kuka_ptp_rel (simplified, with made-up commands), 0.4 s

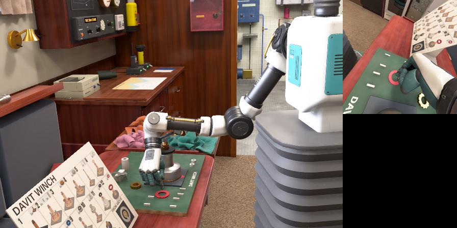R joints 23 13 76 49 -95 -60, 454 -219 53, -23 5 -97, 40 91 -4, 0, tips 21 44 80, 18 47 124, 6 43 75, -10 40 67, -23 39 60. Torso joints 405. Base. Camera 478 971 677, -6 -96 -28, -100 7 -4

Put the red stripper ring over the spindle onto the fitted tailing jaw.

PTP_REL {A1 9.14, A2 -0.39, A3 -16.45, A4 1.81, A5 -6.00, A6 -7.56}
